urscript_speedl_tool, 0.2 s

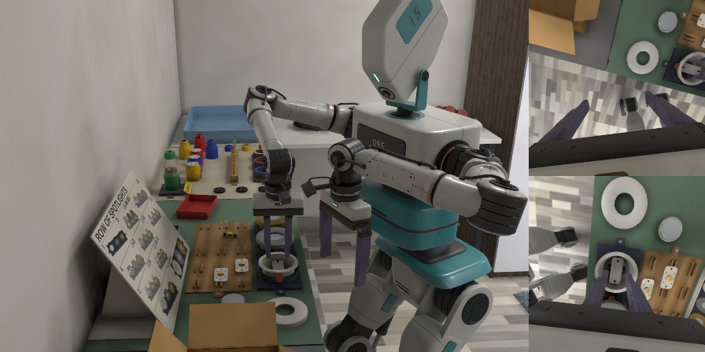R 26 699 1263, -1 100 0, -100 -1 -4, 39. L 165 609 1037, 0 100 0, -43 0 90, 128. Base. Camera 778, 0 36 93, 100 1 0

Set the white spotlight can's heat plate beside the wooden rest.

speedl(in_tool([0.003, -0.006, 0.043, 0.00, 0.00, 0.00]), a=5) # right
rq_move(177) # right
speedl(in_tool([0.000, 0.000, 0.000, 0.00, 0.00, 0.00]), a=5) # left
rq_move(0) # left
set_base([0.000, 0.000, 0.00])
